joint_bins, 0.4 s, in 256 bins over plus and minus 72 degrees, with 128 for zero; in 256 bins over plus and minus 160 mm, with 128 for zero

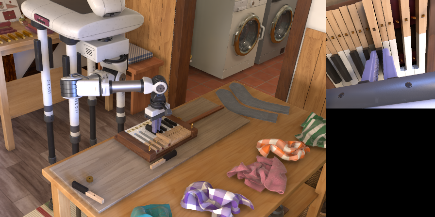R joints 74 104 -77 126 -71 92 54, 607 -52 82, 0 0 -100, 1 -100 0, 10. Torso joints 578. Base. Camera 1625 -1131 1043, -58 64 -50, 71 70 7

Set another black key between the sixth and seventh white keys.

128 127 125 129 126 126 128 16 128 128 128 128
